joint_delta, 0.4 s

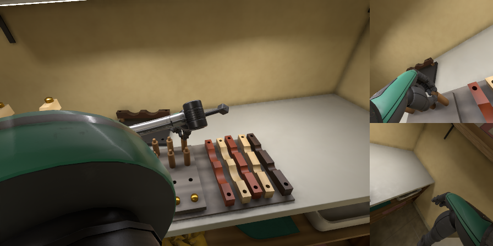R joints 84 35 -51 115 58 -111 61, 464 -92 333, 0 0 -100, 100 0 0, 96, tips 15 -12 123, 21 106 124, 4 106 125, -13 107 122, -28 104 102. L joints -25 63 23 128 18 -104 93, 348 510 107, 4 18 -98, -20 -96 -19, 5, tips 15 -37 124, 24 -57 126, 6 -56 125, -10 -40 64, -22 -39 58. Torso joints 297. Base. Head 56 33. Camera 83 74 520, 44 69 -57, 82 -57 -6

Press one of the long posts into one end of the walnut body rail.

L504501510505506490492495t500493498i499504499m500504499r500500496l501499497 B500500500
